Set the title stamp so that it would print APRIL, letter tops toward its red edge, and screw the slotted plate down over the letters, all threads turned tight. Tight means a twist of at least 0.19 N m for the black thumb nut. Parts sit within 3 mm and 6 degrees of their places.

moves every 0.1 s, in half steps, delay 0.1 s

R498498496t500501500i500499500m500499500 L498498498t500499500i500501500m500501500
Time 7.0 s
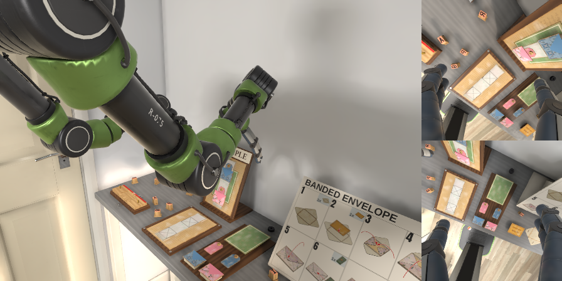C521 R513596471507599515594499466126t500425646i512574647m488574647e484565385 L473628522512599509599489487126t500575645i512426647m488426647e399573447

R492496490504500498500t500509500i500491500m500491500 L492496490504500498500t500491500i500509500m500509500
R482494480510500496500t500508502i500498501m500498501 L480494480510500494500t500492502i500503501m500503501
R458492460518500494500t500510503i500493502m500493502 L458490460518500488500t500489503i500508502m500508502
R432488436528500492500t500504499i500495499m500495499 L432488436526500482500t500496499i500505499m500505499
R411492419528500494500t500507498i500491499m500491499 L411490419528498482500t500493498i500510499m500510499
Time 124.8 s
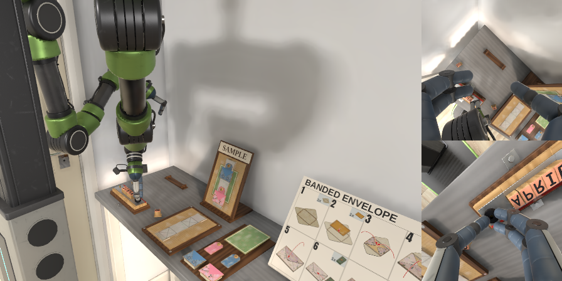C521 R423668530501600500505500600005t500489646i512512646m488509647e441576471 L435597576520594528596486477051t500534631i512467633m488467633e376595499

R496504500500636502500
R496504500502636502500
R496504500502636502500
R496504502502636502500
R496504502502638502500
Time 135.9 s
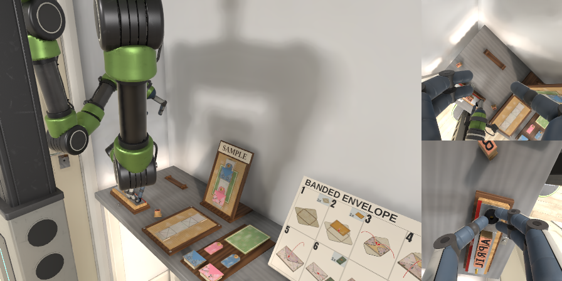C521 R422668531500600500450500413008t500487645i512513647m488511647e445593437 L435598576520594528596486477051t500534631i512467633m488467633e376595499

Rt500505500i500499500m500499500
R500504496t500506500m500499499
Rt500504499i500494498m500494498
R500506496500514500500t500513493i500486494m500486494
R500506494498556500500t500521487i500479490m500478490
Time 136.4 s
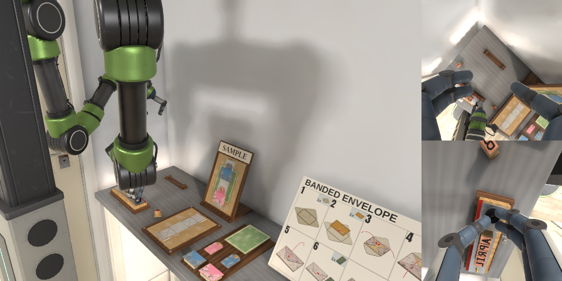C521 R422668531500600500449501414005t500490646i512513648m488511648e445592437 L435598576520594528596486477051t500534631i512467633m488467633e376595499

R500506496498598500500t500526484i500475488m500475488
R500504496500624500500
R500504496500634500500
R500504496500636498500
R500504496500636498500
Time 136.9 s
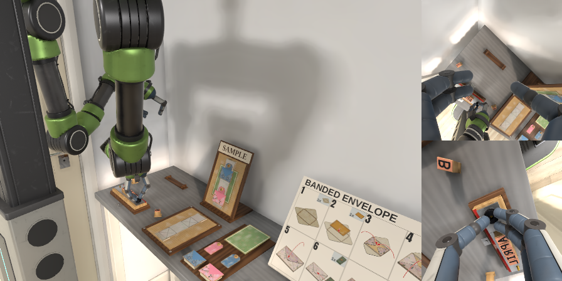C521 R422668531499600500402499482005t500488646i512511647m488510648e438587451 L435598576520594528596486477051t500534631i512467633m488467633e376595499

R498504496498636498500
R500504496498636500500
R500504496498636500500
R500504496500636500500
R498504496500636500500
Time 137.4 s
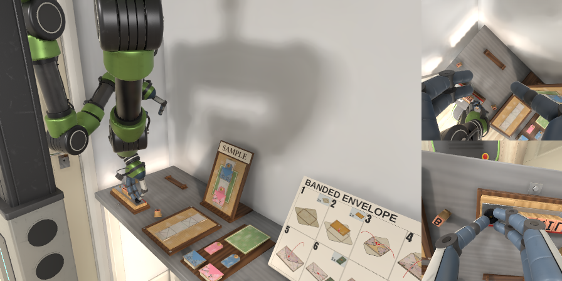C521 R422668531500600501433500575005t500488646i512511647m488509648e436577469 L435598576520594528596486477051t500534631i512467633m488467633e376595499

R498504496500636500500
R498504496498636502500
R498504496500636502500
R498504498500636502500
R496504498500636502500
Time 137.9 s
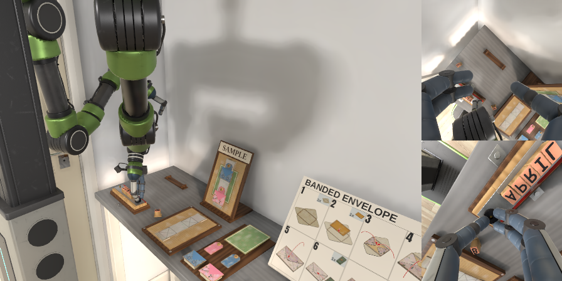C521 R423668530501600500529499596005t500488646i512511647m488509648e443578469 L435598576520594528596486477051t500534631i512467633m488467633e376595499

R496504498500636502500
R496504498500636502500
R496504500502636502500
R496504500502636500500
R496504500502636500500
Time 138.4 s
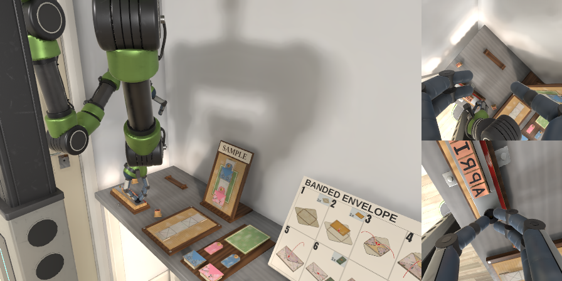C521 R423668530501600500597499525005t500488646i512511648m488509648e449588453 L435597576520594528596486477051t500534631i512467633m488467633e376595499

R498504500502636502500
R498504500502636502500
R498504500502634502500
R498504500502626500500
R498504500502616500500
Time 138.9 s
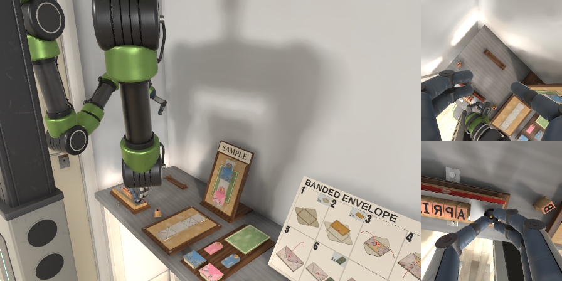C521 R422668530501600499573498432005t500488646i512511648m488510648e450593436 L435598576520594528596486477051t500534631i512467633m488467633e376595499

R498502500504584500500t500523488i500481491m500481490
R498500500504544502500t500509495i500493495m500494495
R500500500502488500500t500496499i500504498m500506498
R500500500500440500500t500492500i500507499m500509499
R500498498500404500500t500490501i500508500m500509500
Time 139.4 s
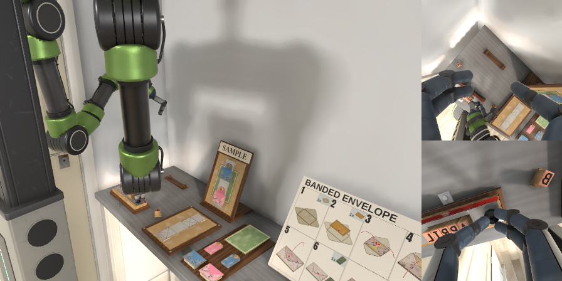C521 R422668530501600499557499418011t500486644i512514646m488513646e450594434 L435598576520594528596486477051t500534631i512467633m488467633e376595499

R498498498500384502500t500494501i500505501
R498496500502372502500m500502500
R498496500500368504500
R500496500500366502500
R500498500498366502500t500501500
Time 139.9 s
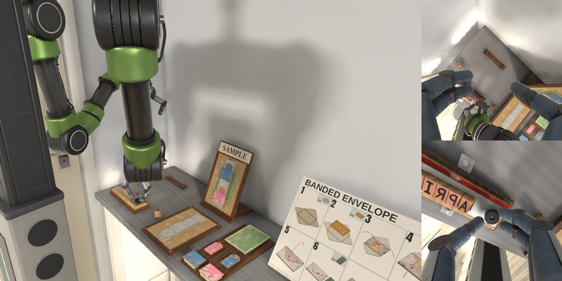C521 R422668530501600500600499497022t500480645i512519647m488519646e450590447 L435598576520594528596486477051t500534631i512467633m488467633e376595499

R500498498498366502500
R500498498498368502500
R500496496498368500500
R500496496498368498500
R500496496498366498500
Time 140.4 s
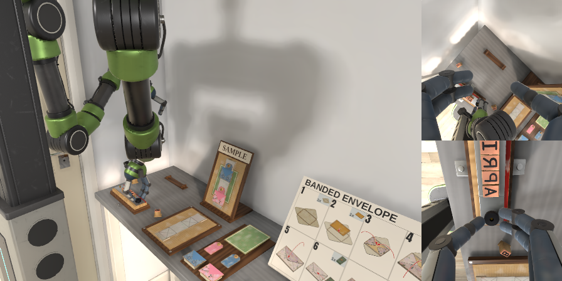C521 R422668531500600501555499583021t500481645i512519647m488519646e445581465 L435598576520594528596486477051t500534631i512467633m488467633e376595499

R502498496498366498500
R500498496498366498500
R500498496498368498500
R500496496500368498500
R502498496500368498500
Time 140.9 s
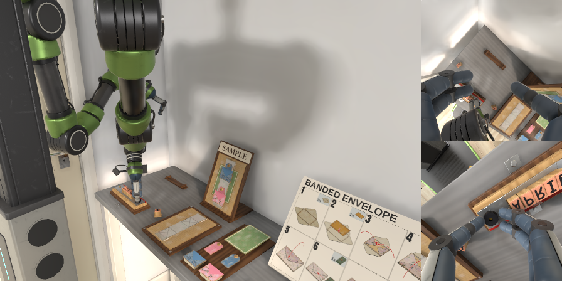C521 R422668531499600500459499591021t500481645i512519647m488519646e437576471 L435598576520594528596486477051t500534631i512467633m488467633e376595499

R502498496500366498500
R500498498502366498500
R500498496502366498500
R500500496502368498500
R502498498502368498500
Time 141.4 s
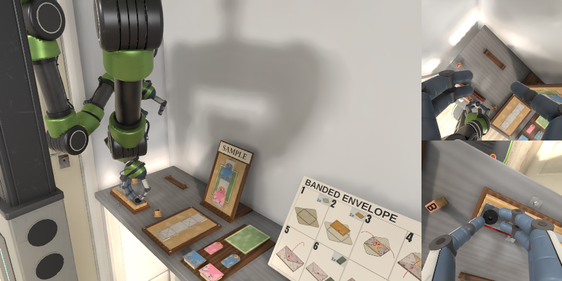C521 R422668530499600499401499513021t500481645i512519647m488519646e436584458 L435598576520594528596486477051t500534631i512467633m488467633e376595499

R502498498502366500500
R502498498502366500500t500501500i500499500
R500500498504366500500t500505498i500496498m500496499
R500498498504382500500t500505500i500495500m500496500
R500498498504420500500m500496500
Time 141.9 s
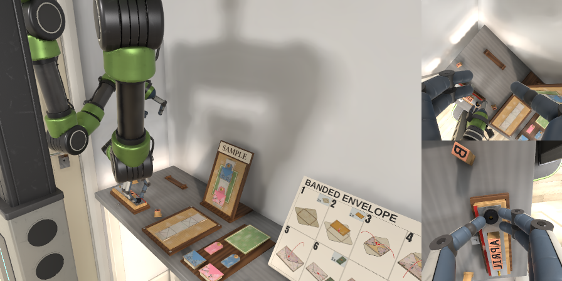C521 R422668530500600498435499424015t500484644i512516646m488517646e443592440 L435598576520594528596486477051t500534631i512467633m488467633e376595499

R500498500504460502500t500502501i500497501m500496501
R500502498502486502500t500504500i500495500m500496500
R500504498t500504500i500495500m500495500
Rt500505500i500495500m500495500
Rt500505500i500499499m500495500
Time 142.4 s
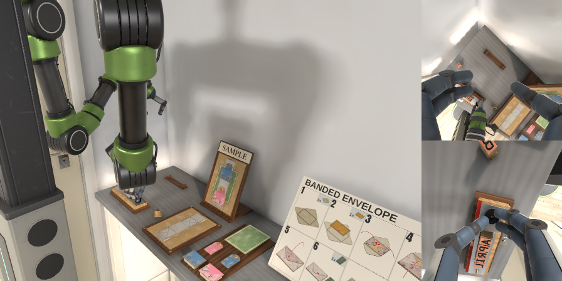C521 R422668531500600500450500413007t500488646i512513648m488511647e445592438 L435598576520594528596486477051t500534631i512467633m488467633e376595499

Rt500505500i500499499m500500499
R500504496500500500500t500502499i500496499m500497499
Rt500512494i500488495m500489495
R498506496500516500500t500520488i500480491m500481492
R500504496500554500500t500526485i500477489m500478490
R500504496500592500500
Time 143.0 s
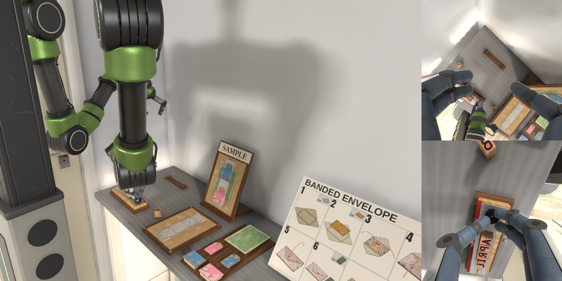C521 R422668531500600500441500419005t500489645i512512647m488511647e444592439 L435598576520594528596486477051t500534631i512467633m488467633e376595499

R500504496500614500500
R498504496500624500500
R498504496500626500500
R498504496500626498500
R498504496498624498500
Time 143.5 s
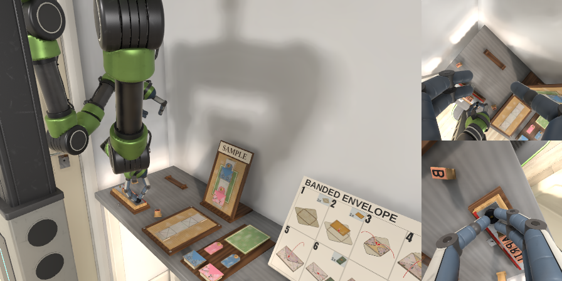C521 R422668531500600501400500496005t500489646i512512647m488511647e437586454 L435598576520594528596486477051t500534631i512467633m488467633e376595499

R498504498498624500500
R498504498498624500500
R498504498500626500500
R498504498500626500500
R500504498500626500500
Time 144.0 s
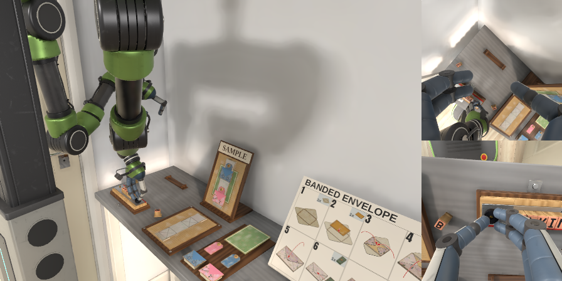C521 R422668531501600501437500578005t500488646i512511647m488510647e436576469 L435598576520594528596486477051t500534631i512467633m488467633e376595499

R500502498500624502500
R498502498500624502500
R498502498500624502500
R498504498500626502500
R498502500500626502500
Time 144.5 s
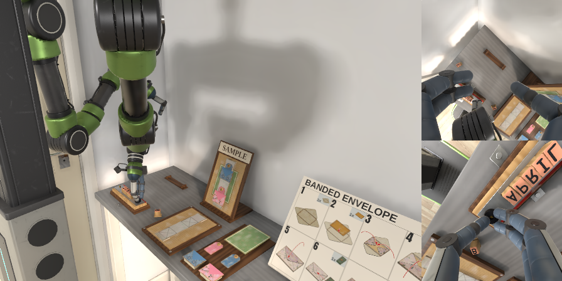C521 R423668530501600500526500597005t500488646i512511647m488510647e442578470 L435598576520594528596486477051t500534631i512467633m488467633e376595499

R498502500500616502500
R498502500500594502500
R498502500500574500500
R498502500502560500500
R498502500502556500500
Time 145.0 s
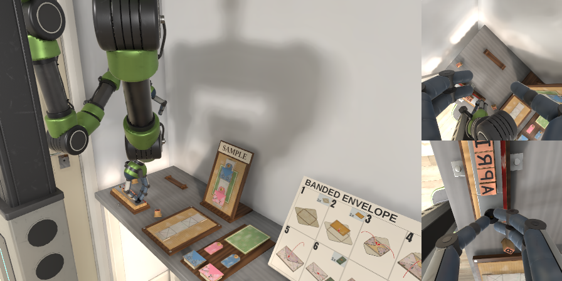C521 R423668530501600499581500558005t500488646i512511647m488510647e447584460 L435598576520594528596486477051t500534631i512467633m488467633e376595499

R498502500502554502500
R498502500500550502500
R498502500500540500500
R498502500500530500500
R498502500502522500500
